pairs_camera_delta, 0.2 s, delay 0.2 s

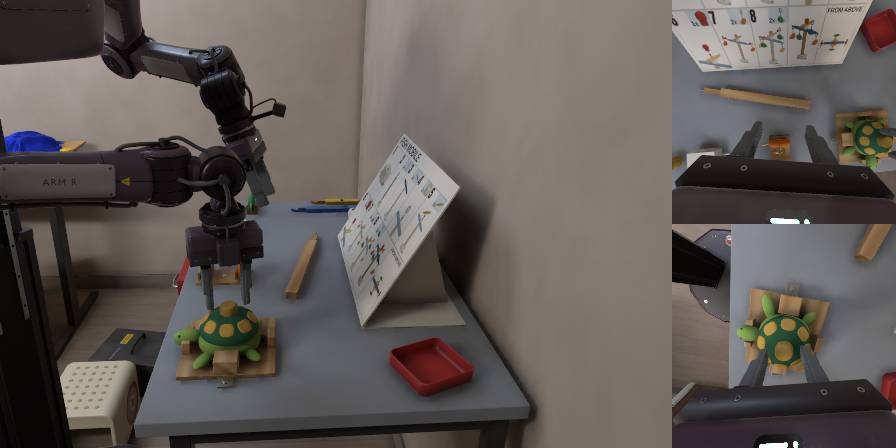R -173 119 859, -2 93 36, 93 -11 34, 46. L -139 -58 1056, 34 88 32, -6 36 -93, 61. Base. Camera 524, 3 -93 -36

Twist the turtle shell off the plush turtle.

R: position x=-1 y=+10 z=+3 rotation rx=+0.0 ry=-0.1 rz=+0.3 | L: position x=-1 y=+0 z=+0
